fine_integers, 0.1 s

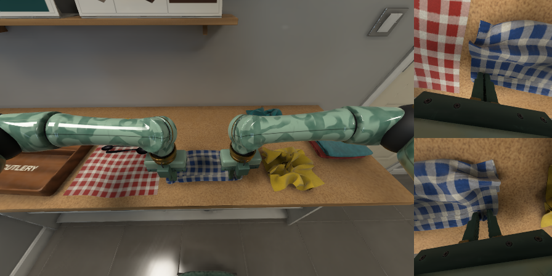R 435 -95 834, 0 1 -100, 8 -100 -1, 17. L 428 117 834, 1 0 -100, 1 -100 0, 2. Base. Head 0 46. Camera 194 0 1266, 70 0 -72, 0 -100 0
43476,-9549,83372,-31323,-1282,-63,1743,42824,11663,83376,31388,88,114,223,0,0,0,6,7986

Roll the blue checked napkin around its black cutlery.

43438,-9274,83073,-31214,-1282,16,1462,42790,11748,83029,31400,92,69,351,-18,3,0,9,7981
